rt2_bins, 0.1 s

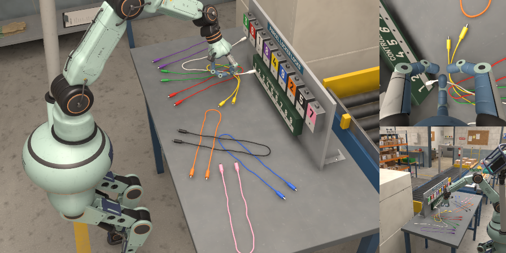R 562 46 953, 27 -37 -89, -34 82 -45, 16, tips 0 -16 132, 14 8 132, -14 8 133. Base. Camera 71 -1322 2088, 16 70 -70, 96 -28 -6

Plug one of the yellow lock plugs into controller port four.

0 130 126 122 128 133 102 226 128 128 128 128 128 128 128 128 128 128 128 128
